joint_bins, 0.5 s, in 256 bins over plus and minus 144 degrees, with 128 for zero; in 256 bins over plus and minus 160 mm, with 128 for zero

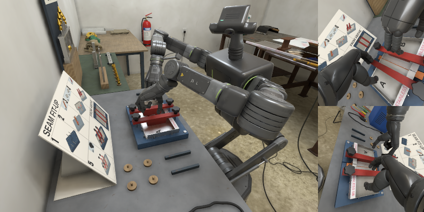R joints 125 46 -95 120 100 -55 13, 438 -63 926, 1 0 -100, 46 89 1, 50, tips 15 14 124, 23 79 125, 6 79 125, -10 40 66, -21 39 60. L joints 123 39 -95 113 83 -64 46, 506 59 926, -1 0 -100, -83 55 1, 50, tips 15 -14 124, 24 -79 125, 6 -80 125, -10 -40 66, -21 -39 60. Torso joints 149. Base. Camera 677 658 1353, -28 -79 -55, -95 32 2

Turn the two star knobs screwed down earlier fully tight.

128 127 129 134 130 130 125 133 128 128 128 128 128 128 128 128 128 128 128 128 128 128 128 128 120 126 119 123 124 140 134 128 128 128 128 128 128 128 128 128 128 128 128 128 128 128 128 128 128 128
